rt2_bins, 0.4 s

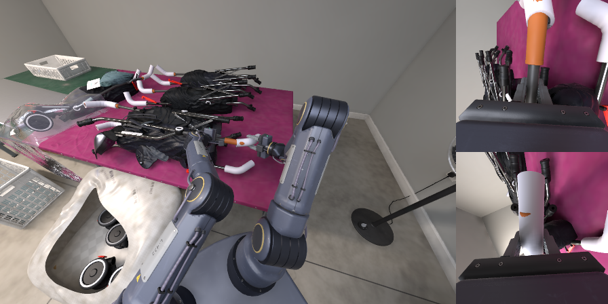R 503 -422 947, 92 30 -25, -32 20 -93, 40. L 594 -286 949, 44 -69 -57, -42 40 -81, 19. Camera 41 -41 1507, 59 -32 -74, -48 -88 0

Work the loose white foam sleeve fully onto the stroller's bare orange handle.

0 129 128 130 139 76 111 185 128 128 128 128 128 128 231
